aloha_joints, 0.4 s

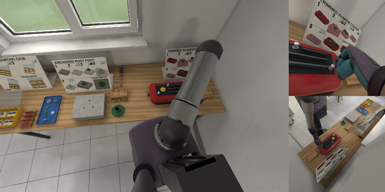R joints 44 73 -16 108 -30 -64 22, 396 -356 115, 33 -9 -94, 80 -51 33, 0, tips 21 44 80, 17 48 125, 6 43 75, -10 40 67, -23 38 60. Torso joints 849. Base. Camera 4 134 955, 45 -13 -88, -28 -96 0
[0.771, 1.271, -0.282, 1.890, -0.523, -1.117, 0.390, 0.00, 0.021, 0.044, 0.080, 0.017, 0.048, 0.125, 0.006, 0.043, 0.075, -0.010, 0.040, 0.067, -0.023, 0.038, 0.060, 0.849, 0.000, 0.000, 0.000]

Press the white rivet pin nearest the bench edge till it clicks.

[0.777, 1.343, -0.271, 1.842, -0.497, -1.137, 0.366, 0.00, 0.021, 0.044, 0.080, 0.017, 0.048, 0.125, 0.006, 0.043, 0.075, -0.010, 0.040, 0.067, -0.023, 0.038, 0.059, 0.849, 0.000, 0.000, 0.000]
